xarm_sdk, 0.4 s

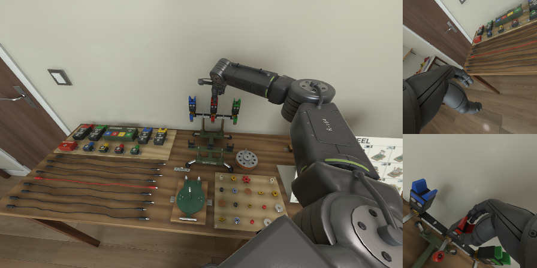R 656 -430 1090, 1 1 -100, 83 -57 0, 32, tips 13 17 104, 20 61 105, 5 61 105, -9 36 47, -18 35 43. L 445 409 1042, -1 0 -100, -99 -15 1, 44, tips 12 -11 105, 20 -67 105, 6 -68 105, -8 -34 55, -18 -33 50. Base. Head -30 43. Camera 125 -42 1474, 63 -37 -68, -51 -86 0
right.set_servo_cartesian([656.2, -430.0, 1089.9, 179.8, -0.9, 55.6])
right.set_gripper_position(333)
right.move_thumb(12.6, 16.7, 104.4)
right.move_index(20.0, 60.8, 105.3)
right.move_middle(5.1, 60.9, 105.1)
right.move_ring(-8.7, 35.9, 47.3)
right.move_little(-18.4, 35.0, 42.9)
left.set_servo_cartesian([444.7, 408.8, 1042.0, 179.3, 0.3, -81.4])
left.set_gripper_position(466)
left.move_thumb(12.4, -10.8, 104.6)
left.move_index(20.3, -67.2, 105.1)
left.move_middle(5.7, -67.9, 104.9)
left.move_ring(-7.9, -33.8, 55.1)
left.move_little(-18.1, -33.2, 49.8)
base.move(0.0, 0.0, 0.0)
head.move(-30.4, 43.1)

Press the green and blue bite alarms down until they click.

right.set_servo_cartesian([655.9, -430.0, 1118.1, 179.8, -1.0, 55.6])
right.set_gripper_position(439)
right.move_thumb(12.6, 11.8, 104.4)
right.move_index(20.0, 66.2, 105.3)
right.move_middle(5.1, 66.1, 105.1)
right.move_ring(-8.6, 33.2, 53.0)
right.move_little(-17.5, 33.3, 48.4)
left.set_servo_cartesian([444.2, 409.1, 1042.2, 179.3, 0.3, -81.4])
left.set_gripper_position(468)
left.move_thumb(12.5, -10.9, 104.6)
left.move_index(20.3, -67.4, 105.1)
left.move_middle(5.7, -68.0, 104.8)
left.move_ring(-7.9, -33.7, 54.6)
left.move_little(-18.0, -33.3, 49.8)
base.move(-0.1, 0.0, 0.0)
head.move(-30.3, 43.1)
